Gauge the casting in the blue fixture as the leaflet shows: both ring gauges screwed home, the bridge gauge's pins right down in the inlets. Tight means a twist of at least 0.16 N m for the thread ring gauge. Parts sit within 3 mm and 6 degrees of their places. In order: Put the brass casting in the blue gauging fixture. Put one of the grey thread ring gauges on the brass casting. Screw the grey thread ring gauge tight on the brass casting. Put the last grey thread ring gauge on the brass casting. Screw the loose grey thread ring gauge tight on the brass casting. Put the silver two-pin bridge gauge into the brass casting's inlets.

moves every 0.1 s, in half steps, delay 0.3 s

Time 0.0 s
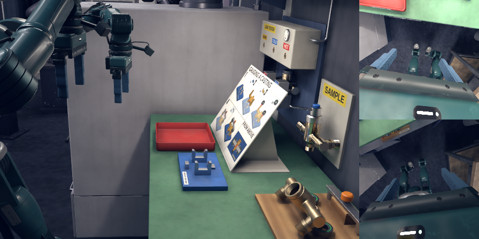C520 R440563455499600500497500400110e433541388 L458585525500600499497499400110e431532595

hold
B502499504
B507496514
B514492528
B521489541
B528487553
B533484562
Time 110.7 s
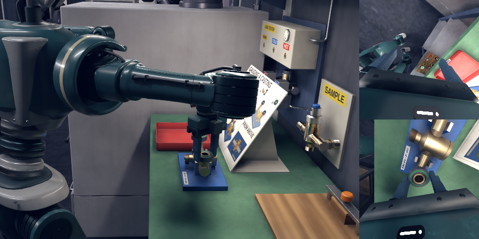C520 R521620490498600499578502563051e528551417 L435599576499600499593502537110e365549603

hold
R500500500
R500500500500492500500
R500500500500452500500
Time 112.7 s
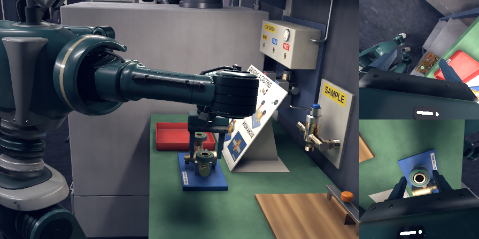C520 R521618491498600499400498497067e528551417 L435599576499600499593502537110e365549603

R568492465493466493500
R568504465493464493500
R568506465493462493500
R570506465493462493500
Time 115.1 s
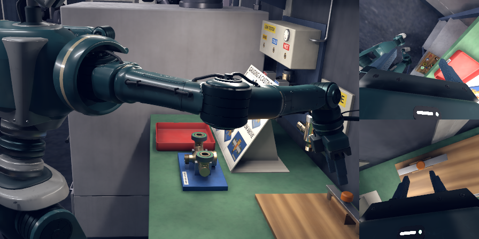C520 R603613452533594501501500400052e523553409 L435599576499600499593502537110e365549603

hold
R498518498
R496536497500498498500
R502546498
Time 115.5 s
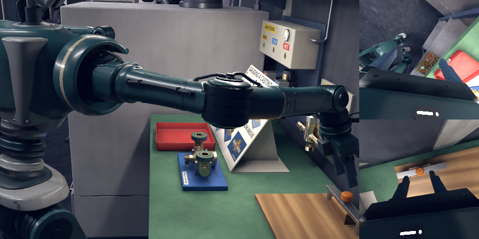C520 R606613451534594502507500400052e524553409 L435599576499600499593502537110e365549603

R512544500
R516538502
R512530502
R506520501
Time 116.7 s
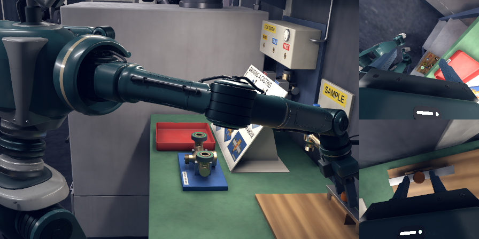C520 R609627451535594503508500400051e526555414 L435599576499600499593502537110e365549603

hold
R500496500
R500484500
R494468499
R464458499
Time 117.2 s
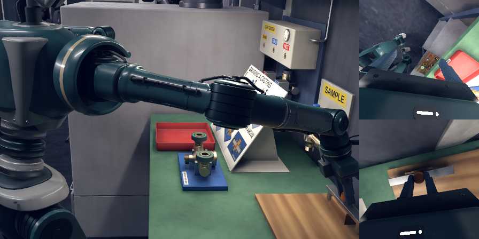C520 R609627451535594503508500400027e526555414 L435599576499600499593502537110e365549603

R431456500
R413460514
R406466533
R410470552
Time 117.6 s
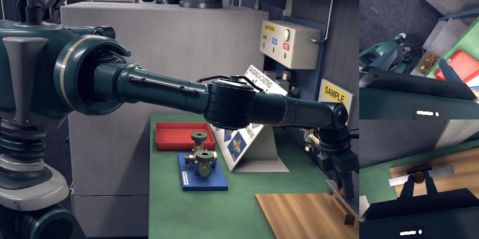C520 R605622451535594502508500400027e524554410 L435599576498600499593502537110e365549603

R416470563500500502500
R418470569
R418470569
R418470569
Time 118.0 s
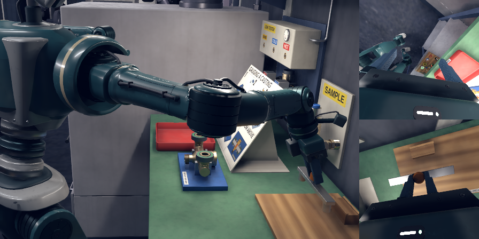C520 R586615457535594502508500400027e517554400 L435599576498600499593502537110e365549603

R420470569502498502500
R418472569
R417474571500500502500
R417476571
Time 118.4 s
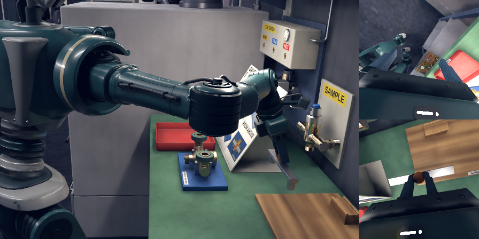C520 R569609471535594502508500400027e518553401 L435599576498600499593502537110e365549603

R415480573e536486558 Le500500498
R417484571500498502500e533480565
R415488571
R416496569
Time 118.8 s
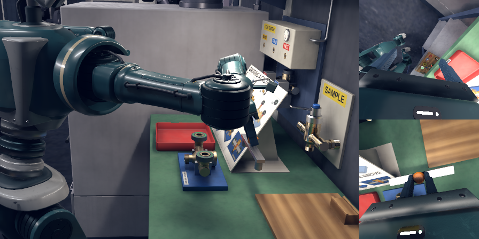C520 R551603485533594502508499400027e524553410 L435599576498600499593502537110e365549603

R418504567
R427508558502500502500
R445504545
R470502524
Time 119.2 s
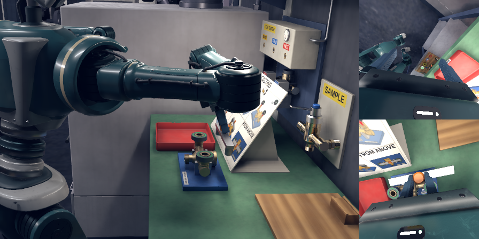C520 R535601498533595502508499400027e531549426 L435599576498600499593502537110e365550603

R491498509
R500498500
hold
hold
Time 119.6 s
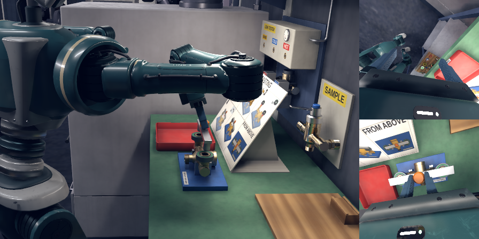C520 R521603510532595502508499400027e535549440 L435599576498600499593502537110e365550603

R496502499500500498500
R494506497501502496500
R494510497
R498512498
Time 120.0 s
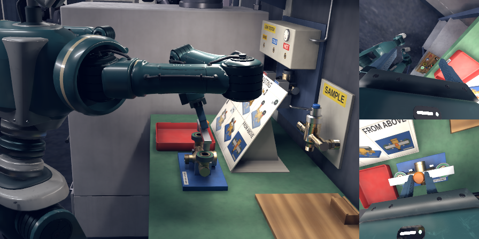C520 R521603510532595502508500400027e535549440 L435599576499600499593502537110e365550603

R500516500
R500516500
R500510500
hold
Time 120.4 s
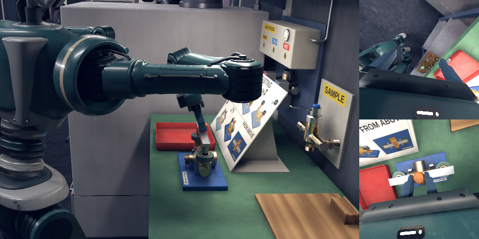C520 R520605509533594502508500400027e535550440 L435599576499600499593502537110e365550603

hold
hold
R499504496
R499512494
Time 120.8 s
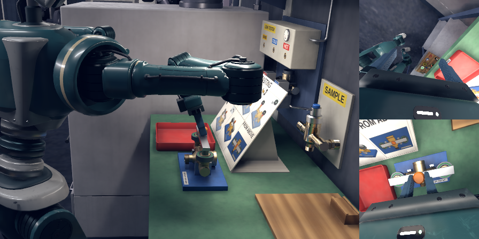C520 R521608509533594502507500400027e535551440 L435599576499600499593502537110e365550603

R499516494498500500500
R501516496
R501512496
R501508496
hold
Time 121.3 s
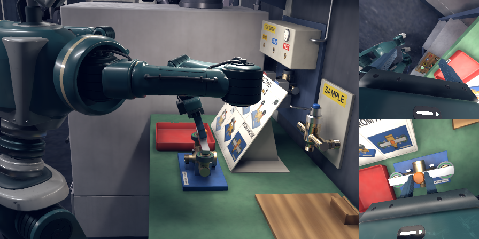C520 R521610509533594503508500400027e535552440 L435599576499600499593502537110e365550603

hold
R501504496500502500525
hold
hold
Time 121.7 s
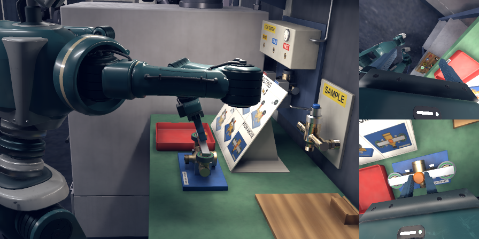C520 R521612509533594502508500400027e535552440 L435599576499600499593502537110e365550603

hold
hold
hold
R494482501e499486504
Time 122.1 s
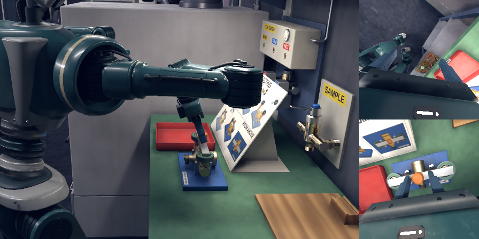C520 R521613508533594502507500400046e535553440 L435599576499600499593502537110e365550603

R484448500e499472508
R480420499
R486412500
R494414499
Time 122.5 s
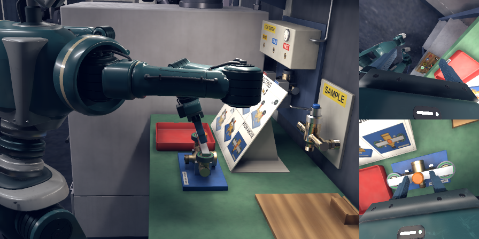C520 R520612508533594502507500400052e535552440 L435599576499600499593502537110e365550603

R498412500
R498432500
R500468500
R502494500
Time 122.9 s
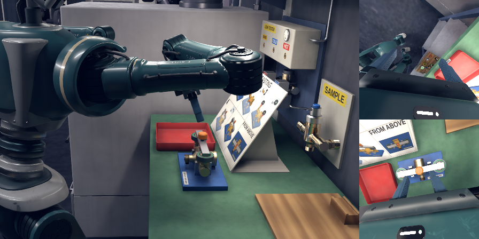C520 R517593508534594502507500400052e534545441 L435599576499600499593502537110e365550603

hold
hold
hold
hold
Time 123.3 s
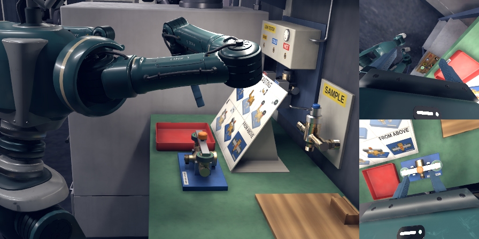C520 R517584508534594502507500400052e534541441 L435599576499600499593502537110e365550603

hold
hold
hold
hold
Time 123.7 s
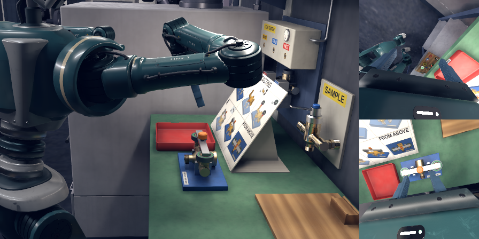C520 R517585508534594502507499400052e534541441 L435599576499600499593502537110e365550603

hold
hold
hold
hold
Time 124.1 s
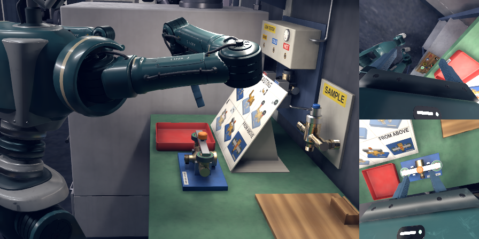C520 R517585508534594502507499400052e534541441 L435599576499600499593502537110e365550603

done
